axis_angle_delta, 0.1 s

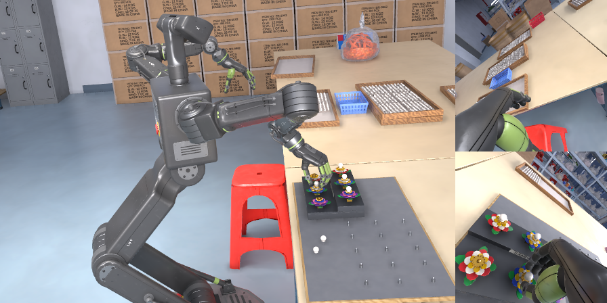R 406 -182 74, 0 -1 -100, 88 -48 0, 20, tips 15 29 124, 21 64 125, 4 64 125, -12 64 122, -28 66 109. L 314 457 253, 0 0 -100, -100 0 0, 96, tips 15 12 123, 21 -106 124, 4 -106 125, -13 -107 122, -28 -104 102. Base. Camera -154 -1725 815, 17 92 -35, 97 -21 -9

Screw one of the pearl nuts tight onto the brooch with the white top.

right position: 0.0 -0.1 0.0; rotation: 0.37 -0.11 -0.92 0.2; gripper: 1.5; thumb: 0.0 0.2 0.0; index: 0.0 -0.3 0.0; middle: 0.0 -0.4 0.0; ring: 0.0 -0.5 0.0; little: 0.0 -0.5 0.0
left position: 0.0 -0.1 0.0; rotation: 0.99 0.10 -0.09 0.1
base: 0.0 0.0 0.0
